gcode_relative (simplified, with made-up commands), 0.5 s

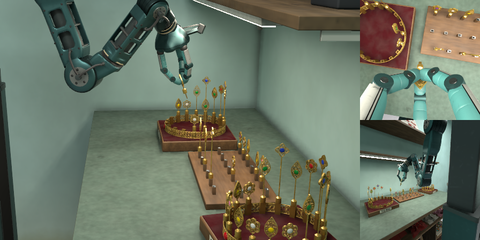R 450 17 243, 28 9 -96, -32 -93 -18, 0, tips 0 -7 152, 6 3 152, -10 5 153. Base. Camera 305 -1393 534, 10 95 -28, 100 -9 1

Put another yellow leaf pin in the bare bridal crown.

G91 G1 X-13.3 Y93.6 Z-71.6 A-4.4 B11.9 C6.8 S0.7
